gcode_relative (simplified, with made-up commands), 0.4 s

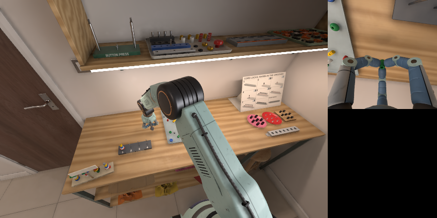R 586 209 85, 18 -2 -98, 35 93 5, 10, tips 0 -13 132, 11 6 132, -11 6 131. Base. Camera 48 197 774, 70 -11 -71, -16 -99 0

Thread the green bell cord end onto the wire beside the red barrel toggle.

G91 G1 X-61.0 Y74.3 Z10.4 A0.2 B2.3 C-3.5 S0.0
M100 (index) 0.6 -1.3 -0.3
M100 (middle) -1.1 0.0 1.1
